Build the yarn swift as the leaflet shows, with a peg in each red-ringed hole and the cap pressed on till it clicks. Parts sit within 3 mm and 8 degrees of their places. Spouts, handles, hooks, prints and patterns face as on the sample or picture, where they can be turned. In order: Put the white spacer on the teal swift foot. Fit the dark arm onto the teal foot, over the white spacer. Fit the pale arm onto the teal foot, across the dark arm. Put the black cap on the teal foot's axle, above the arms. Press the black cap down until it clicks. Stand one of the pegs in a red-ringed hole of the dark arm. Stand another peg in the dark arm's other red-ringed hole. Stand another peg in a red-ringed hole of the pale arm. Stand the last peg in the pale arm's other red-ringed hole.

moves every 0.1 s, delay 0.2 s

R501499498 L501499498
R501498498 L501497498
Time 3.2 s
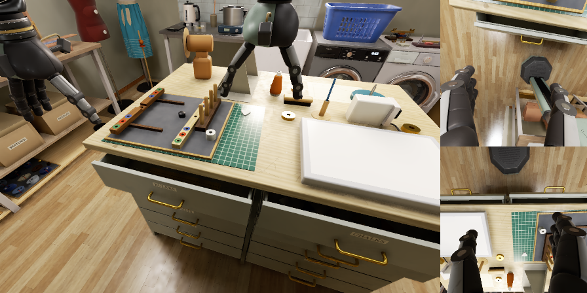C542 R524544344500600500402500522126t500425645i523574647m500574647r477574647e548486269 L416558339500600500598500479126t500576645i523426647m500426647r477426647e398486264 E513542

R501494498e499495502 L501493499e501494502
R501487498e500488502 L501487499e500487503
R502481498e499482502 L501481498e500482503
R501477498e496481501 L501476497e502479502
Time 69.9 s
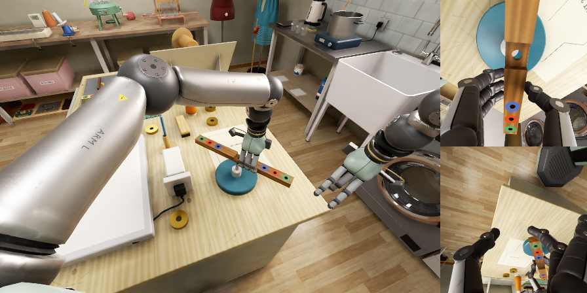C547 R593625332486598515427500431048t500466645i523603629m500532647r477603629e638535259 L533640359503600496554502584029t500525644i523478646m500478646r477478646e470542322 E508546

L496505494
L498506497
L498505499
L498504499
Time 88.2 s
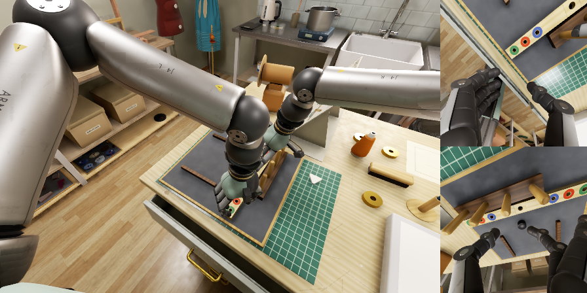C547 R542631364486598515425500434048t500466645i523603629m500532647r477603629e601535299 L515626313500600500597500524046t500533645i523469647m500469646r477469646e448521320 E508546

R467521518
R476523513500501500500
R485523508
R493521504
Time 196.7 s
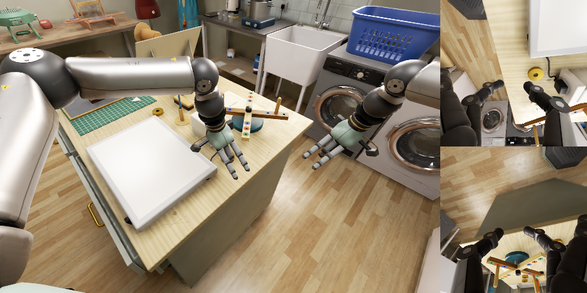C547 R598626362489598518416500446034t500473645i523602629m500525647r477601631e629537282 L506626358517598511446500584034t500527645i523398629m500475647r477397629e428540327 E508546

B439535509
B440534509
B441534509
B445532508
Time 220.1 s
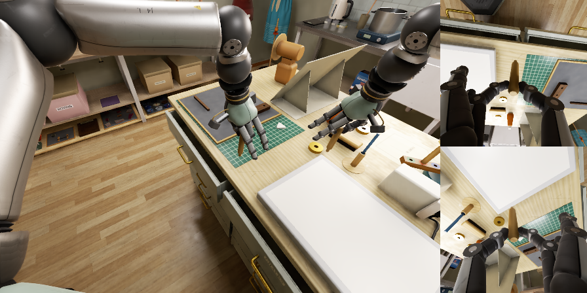C547 R597600362499598521400500493011t500484644i523583643m500513646r477583644e620522280 L520601356517598512444500583011t500516644i523418643m500487646r477422645e437519323 E508546

B443454515
B443455515
B443456514
B444456514
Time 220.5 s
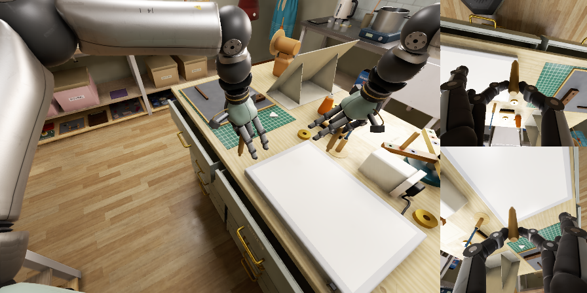C547 R597600362499598521400500493011t500484644i523583643m500513646r477583644e620522280 L520601356517598512444500583011t500516644i523418643m500487646r477422645e437519323 E508546

B444456515
B446457514
B447458513
B449460513
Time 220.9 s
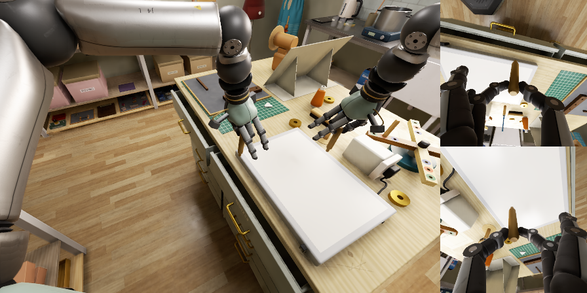C547 R597600362499598521400500493011t500484644i523583643m500513646r477583644e620522280 L520601356517598512444500583011t500516644i523418643m500487646r477422645e437519323 E508546

B451461513
B453463513
B455465512
B457467511
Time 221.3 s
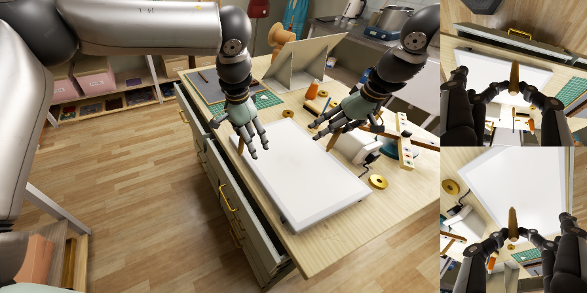C547 R597600362499598521400500493011t500484644i523583643m500513646r477583644e620522280 L520601356517598512444500583011t500516644i523418643m500487646r477422645e437519323 E508546

B460469510
B463471510
B466473509
B469476508
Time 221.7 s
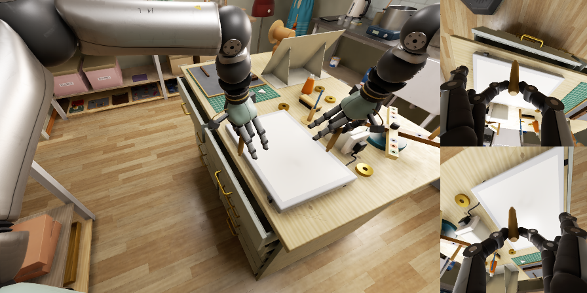C547 R597600362499598521400500493011t500484644i523583643m500513646r477583644e620522280 L520601356517598512444500583011t500516644i523418643m500487646r477422645e437519322 E508546

B473479507
B476482506
B480484505
B483487504
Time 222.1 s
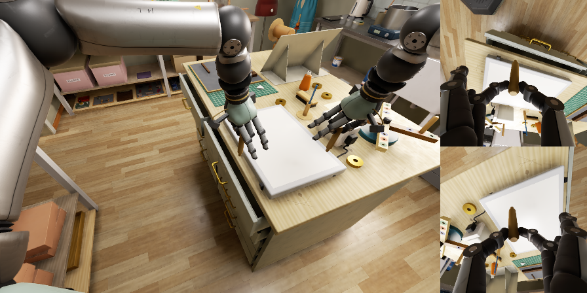C547 R596600362499598521400500493011t500484644i523583643m500513646r477583644e620522279 L520601356517598512444500583011t500516644i523418643m500487646r477422645e437519321 E508546

B487490503
B491493502
B495496502
hold
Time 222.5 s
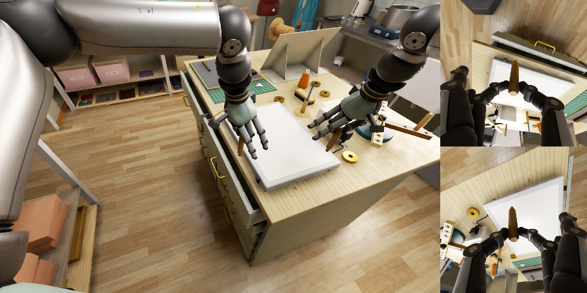C547 R596600362499598521400500493011t500484644i523583643m500513646r477583644e621522279 L520601356517598512444500583011t500516644i523418643m500487646r477422645e438519321 E508546

hold
hold
hold
hold
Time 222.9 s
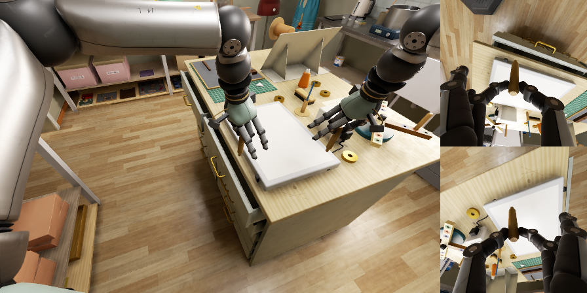C547 R596601362499598521400500493011t500484644i523583643m500513646r477583644e621522278 L520602356517598512444500583011t500516644i523418643m500487646r477422645e438519319 E508546

hold
B501498500
B503494501
B505488503
